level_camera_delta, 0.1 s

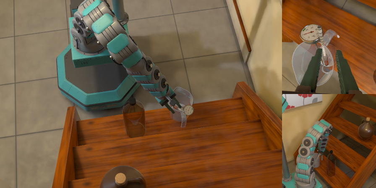R 98 1828 854, 41 91 -8, -78 30 -54, 28. Camera 1812, -3 89 45, 100 3 0

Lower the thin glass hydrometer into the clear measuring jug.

R500500500500500500500
